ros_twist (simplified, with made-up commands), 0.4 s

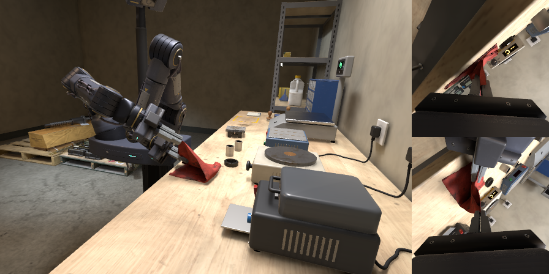R 414 392 122, -41 77 -50, -76 2 65, 2. L 345 391 37, 19 95 -24, -66 31 68, 3. Camera 1036 672 321, -92 -28 -27, -30 95 3

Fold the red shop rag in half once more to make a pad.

right_twist: {linear: {x: -0.009, y: 0.008, z: 0.026}, angular: {x: 0.00, y: -0.11, z: 0.00}}
right_gripper: {position: 0.000}
left_twist: {linear: {x: 0.021, y: 0.002, z: 0.001}, angular: {x: -0.09, y: -0.31, z: 0.14}}
left_gripper: {position: 0.000}
